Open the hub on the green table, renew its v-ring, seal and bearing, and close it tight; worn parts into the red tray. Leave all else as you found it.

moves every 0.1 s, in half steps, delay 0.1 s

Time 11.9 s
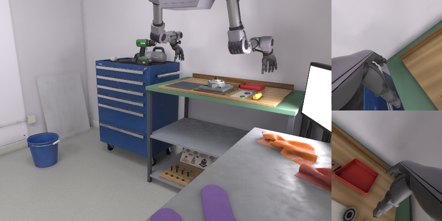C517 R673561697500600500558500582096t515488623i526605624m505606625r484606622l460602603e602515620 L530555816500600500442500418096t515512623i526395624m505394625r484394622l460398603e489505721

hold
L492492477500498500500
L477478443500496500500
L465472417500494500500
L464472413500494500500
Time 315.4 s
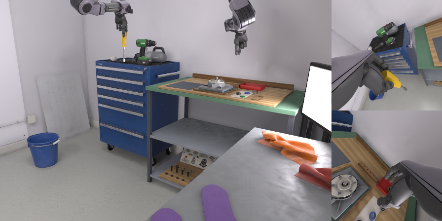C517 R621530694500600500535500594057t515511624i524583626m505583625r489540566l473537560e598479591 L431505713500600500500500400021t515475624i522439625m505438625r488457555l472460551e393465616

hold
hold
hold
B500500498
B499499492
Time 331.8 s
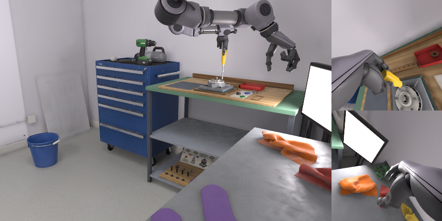C517 R612530501500600500600500497057t515511624i524583626m505583625r489540566l473537560e507480490 L603533711499600502482502402020t514474624i522438626m505440624r488457555l472460551e521490659

L498506499501376503500
L497506497500408504500
L497504497500454504500
Lt507463485i499520492m500519490
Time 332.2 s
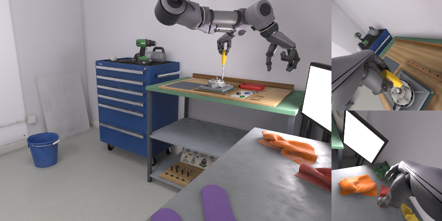C517 R612530501500600500600500497057t515511624i524583626m505583625r489540566l473537560e507480489 L603533711498600501559502419020t514474624i522438626m505440624r488457555l472460551e543482659

hold
hold
L498502499
L498498499
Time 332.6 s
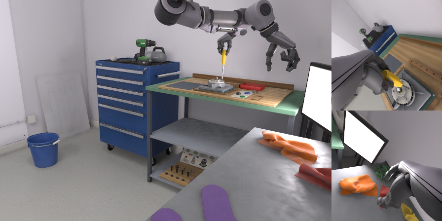C517 R612530501500600500600500497057t515511624i524583626m505583625r489540566l473537560e507480489 L603533711497600501563503422020t516474624i522438626m505441624r488457555l472460551e545481659

L498494499
L500492500
L503492497500532500500
L508496492500580500500t503462484m500517490
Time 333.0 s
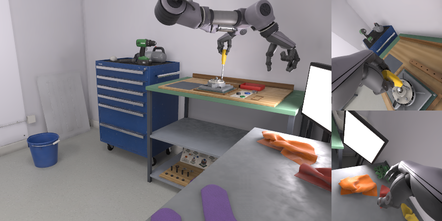C517 R612530501500600500600500497057t515511624i524583626m505583625r489540566l473537560e507480489 L603532711496600501563503422020t517474624i522438626m505441624r488457555l472460551e545481659

L506502487500610500500
L504500486501620498500
L504498486501622498500
L502498486501626498500
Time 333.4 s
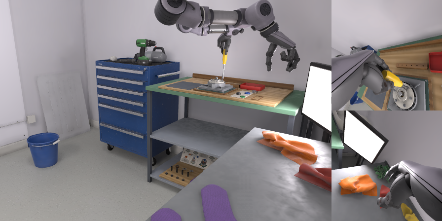C517 R612530501500600500600500497057t515511624i524583626m505583625r489540566l473537560e507480489 L604532709497600502499502400020t516474624i522438626m505441624r488457555l472460551e527489656

L503498484501626498500
L500498485499620497500
L497498486499622497500
L496498485498622499500
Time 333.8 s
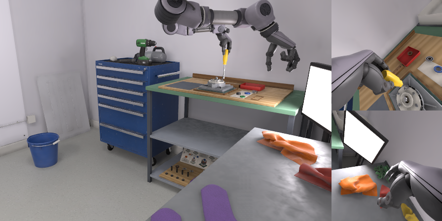C517 R612530501500600500600500497057t515511624i524583626m505583625r489540566l473537560e507479489 L604532705500600504420502440020t516474624i522438626m505441624r488457555l472460551e507489666

L496498485496622498500
L495496487496622498500
L491496490496620498500
L491496490496622498500
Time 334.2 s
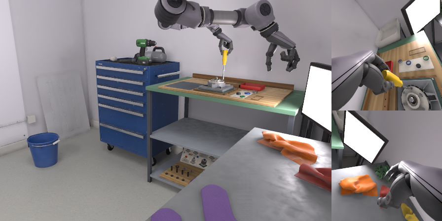C517 R612530501500600500600500497057t515511624i524583626m505583625r489540566l473537560e507480489 L603532702502600503403501524020t516474624i522438626m505441624r488457555l472460551e501480687

L491496490496624498500
L493496491496624500500t503463484
L494498493497626501500
L499500497497624501500
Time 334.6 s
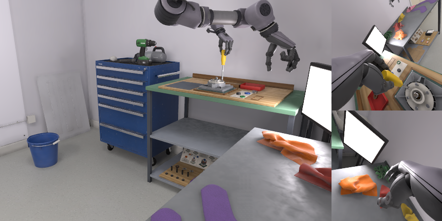C517 R612530501500600500600500497057t515511624i524583626m505583625r489540566l473537560e507480489 L601532700503600500457502590020t515474624i522438626m505441624r488457555l472460551e518475693

L501498498497594503500
L502496496498544504500
L498498499501512503500
hold
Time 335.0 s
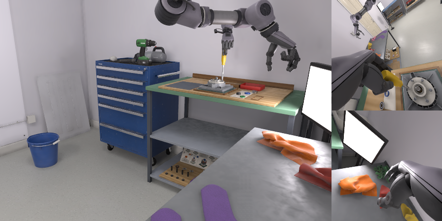C517 R612530501500600500600500497057t515511624i524583626m505583625r489540566l473537560e507480489 L601532700502600497519503598020t514474624i522438626m505440624r488457555l472460551e540472686

hold
hold
hold
L500502500498500499500
L499504502499500497500
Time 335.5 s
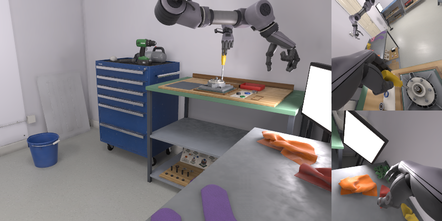C517 R612530501500600500600500497057t515511624i524583626m505583625r489540566l473537560e507480489 L601532700501600497520503598020t514474624i522438626m505440624r488457555l472460551e540472686

L499506502499500497500
L498508499498492499500
L498508499500450500500
L496508498502404501500
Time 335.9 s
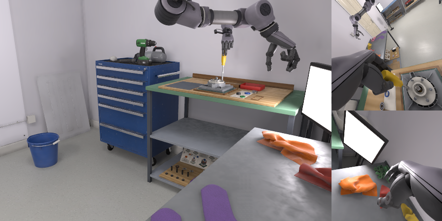C517 R612530501500600500600500497057t515511624i524583626m505583625r489540566l473537560e507480489 L601533700503600496518504598020t514474624i522438626m505440624r488457555l472460551e539472686

L493506497500382500500
L495506496498376499500
L497508497499376497500
L497508497499376497500
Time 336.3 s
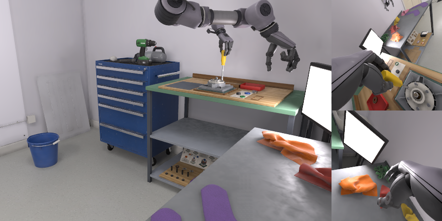C517 R612531501500600500600500497057t515511624i524583626m505583625r489540566l473537560e507479489 L601533700504600500445502583020t513474624i522438626m505440624r488457555l472460551e514475694

L498506495499380497500
L500506496499380497500t507463485
L499506497501382498500
L499506497503380499500
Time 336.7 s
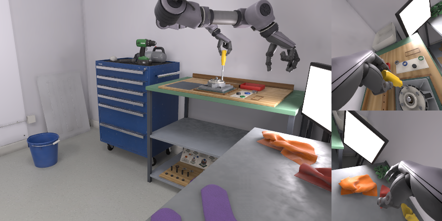C517 R612531501500600500600500497057t515511624i524583626m505583625r489540566l473537560e507480489 L601533700503600502401503510020t513474624i522438626m505440624r488457555l472460551e497482683

L501506498503378499500
L503506499502374501500
L500504500504376502500
L501504498504376502500t515463485i499519492
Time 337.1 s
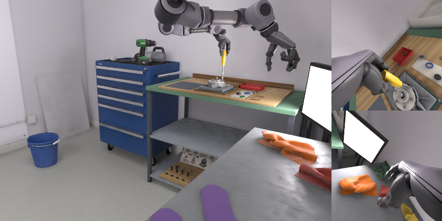C517 R612530501500600500600500497057t515511624i524583626m505583625r489540566l473537560e507480489 L601533700500600503428503430019t507474623i522440625m505440624r488457555l472460551e505491659

L501502498501376503500t522462485i499516493m500519490
L500502500501372503500t529462485
L496500500500370504500t525459485i499516494m500521492
L498500499500374504500t515457482i499513495m500524490
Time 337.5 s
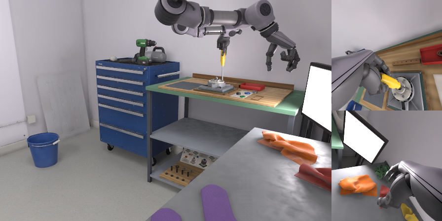C517 R612530501500600500600500497057t515511624i524583626m505583625r489540566l473537560e507480489 L601533701498600502507503400019t502475623i521447623m505437624r488457555l472460551e526490649

L500498500501416503500t505476488i499513495m500511497
L500498500501468503500t506476487i499515493m500511495
Lt502508505i500495503m500495505r500503511l501502509
Lt502504505i500498503m500497504
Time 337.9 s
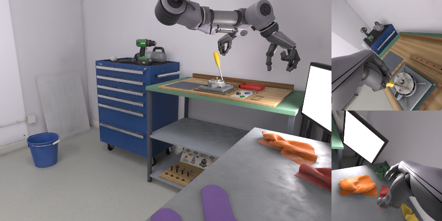C517 R612530501500600500600500497057t515511624i524583626m505583625r489540566l473537560e507480489 L601534700496600501562503422000t513457620i521451623m505452621r488457555l472460551e542484652

Lt501501503i500499502m500498503
Lt501496501
Lt502485495i499508497m500507497r500499499l500500499
Lt504471486i499515493m500514492r500500497l500500497
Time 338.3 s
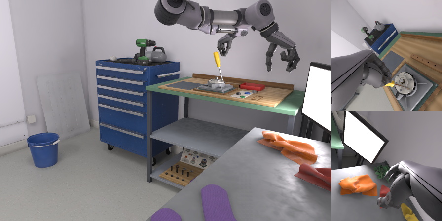C517 R612530501500600500600500497057t515511624i524583626m505583625r489540566l473537560e507480489 L601534700495600501563503422000t515460625i521449626m505449625r489460566l473462560e543484652

Lt503478489i499513494m500510494r500500497
Lt502487494i499509496m500505497r500500497l500500498
Lt501494497i500505498m500501499r500500497l500500498
L500496500t500499500i500502500m500499501r500500497l500500498
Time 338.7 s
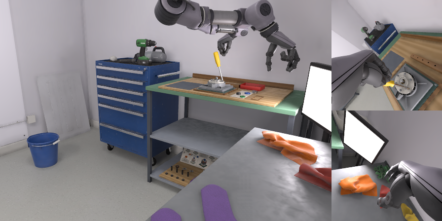C517 R612530501500600500600500497057t515511624i524583626m505583625r489540566l473537560e507480489 L601534700495600501562503422000t515456623i521449625m505452624r489460563l473462557e543484652

L500484500t500499499r500500497l500500498
L500474500r500499498l500499498
L500470500
L500472500i500502499r500499501l500499500
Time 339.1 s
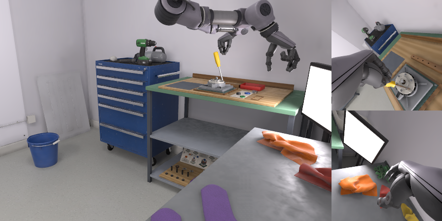C517 R612530501500600500600500497057t515511624i524583626m505583625r489540566l473537560e507480489 L601530700495600501562503422000t514459623i521448626m505451625r489460559l473462554e543484652

L500472500l500500501
L500476500
L500488500
L500496500
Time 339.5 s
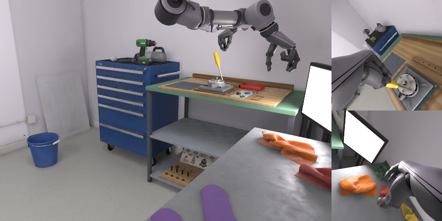C517 R612530501500600500600500497057t515511624i524583626m505583625r489540566l473537560e507480489 L601525700495600500562503422000t514460624i521451625m505451625r488459560l473461554e543484652

Li500499500
hold
L500494500500506500500t500498499i500497500m500499500r500500501
L497480501500520500500t500510501i501486503m500487502r500501503l500501502
L492474499501532498500t500526501i503470502m500476502r500501505l500501504
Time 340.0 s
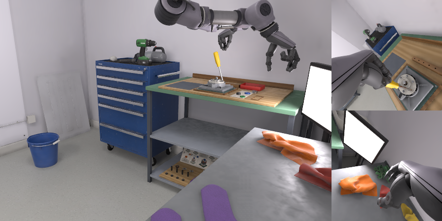C517 R612530501500600500600500497057t515511624i524583626m505583625r489540566l473537560e507480489 L601524700495600501561503421000t514460624i521451625m505451625r488459560l473461555e543484652

L482482497503540493500t500531500i503463501m500469500r500501505l500501504
L475496493507542488500t500523499i502477498m500477499l500500503
L470504494508540486500i501489498m500487499
L470504494506540485500t501503500
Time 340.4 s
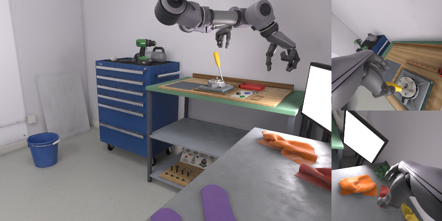C517 R612530501500600500600500497057t515511624i524583626m505583625r489540566l473537560e507480489 L598520700500600504538503408057t514490624i524416627m505419626r489460566l473462559e531488649

L469502495506540485500i500499499
L469504495506538485500
L467506495507540483500t500499500i500501499
L467506495507540483500
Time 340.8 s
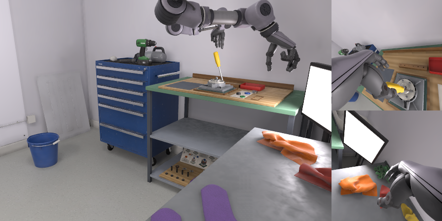C517 R612530501500600500600500497057t515511624i524583626m505583625r489540566l473537560e507480489 L592521699512599507510506401063t515493624i524414626m505415626r489460566l473462560e512492647

L467506495508540486500
L469504495508540486500
L469504495506540485500
L473504497504534486500
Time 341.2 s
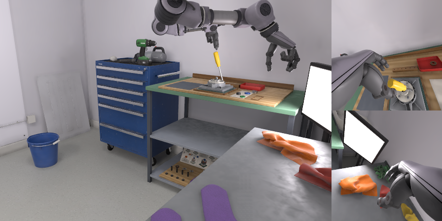C517 R612530501500600500600500497057t515511624i524583626m505583625r489540566l473537560e507480489 L586522698525597507481512403062t515492624i524415625m505415626r489460566l473462560e491491648

L485502500501518492500
hold
hold
hold
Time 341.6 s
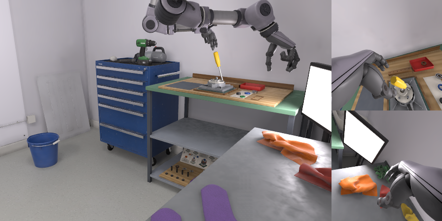C517 R612530501500600500600500497057t515511624i524583626m505583625r489540566l473537560e507480489 L583522697531595505467516407062t515492624i524415625m505415626r489460566l473462560e480488653

hold
hold
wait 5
L503506497504510502500
L506512496508520501500
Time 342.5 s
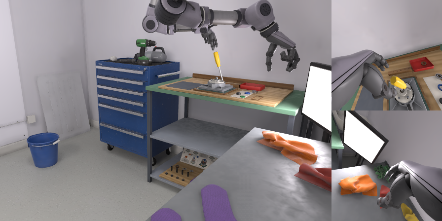C517 R612530501500600500600500497057t515511624i524583626m505583625r489540566l473537560e507480489 L583522697531595505466516407062t515492624i524415625m505415626r489460566l473462560e480488653

L508514497510524502500
L507514499508522501500
L507516499506514501500
L506520501
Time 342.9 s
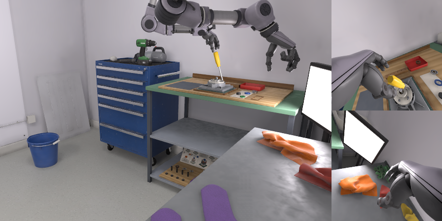C517 R612530501500600500600500497057t515511624i524583626m505583625r489540566l473537560e507480489 L584525697531595506452521415062t515492624i524415625m505415626r489460566l473462560e478487654

L509522500
L508524501
L508522501
L507524503
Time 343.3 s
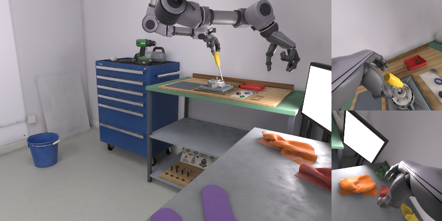C517 R612530501500600500600500497057t515511624i524583626m505583625r489540566l473537560e507480489 L586530697531595506451521415062t515492624i524415625m505415626r489460566l473462560e479488653

L508524501
L506522501
hold
hold
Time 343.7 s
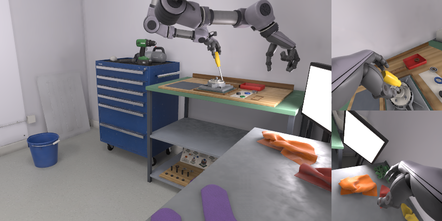C517 R612530501500600500600500497057t515511624i524583626m505583625r489540566l473537560e507480489 L587535697531595506451521415062t515492624i524415625m505415626r489460566l473462560e481488653

L500500500
hold
Lt500497500i500503500m500502499
Lt500494500i499506500m500505499
Lm500505500
Lt500495500i500505500m500504500
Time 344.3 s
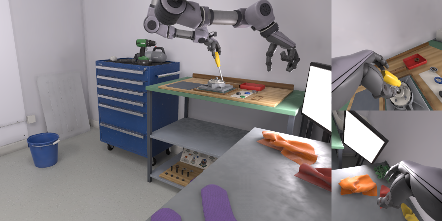C517 R612530501500600500600500497057t515511624i524583626m505583625r489540566l473537560e507480489 L587535697531595506451521415057t515489624i524418625m505417625r489460566l473462560e481488653

Lt500496500i500505500m500504500
Lt500496500i500505500m500505500
Lt500496500i500504500
Lt500496500i500504500m500504500
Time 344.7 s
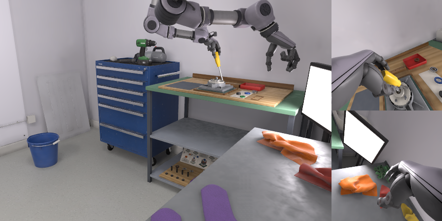C517 R612530501500600500600500497057t515511624i524583626m505583625r489540566l473537560e507480489 L588535697531595506451521415045t515484624i523424625m505423625r489460566l473462560e481488653

Lt500496500i500504500m500504500
Lt500496500i500504500m500504500
Lt500496500i500504500m500504500
Lt500497500i500504500m500504500
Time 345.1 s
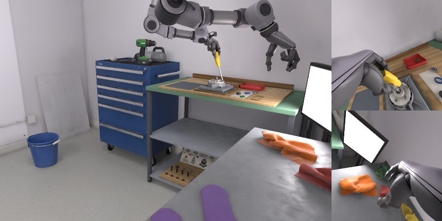C517 R612530501500600500600500497057t515511624i524583626m505583625r489540566l473537560e507480489 L588535697531595506451521415035t515479624i523429625m505428625r489460566l473462560e481488653

Lt500496500i500504500m500504500
Li500504500m500504500
Lt500496500i500504500m500504500
Lt500501500i500504500m500499500
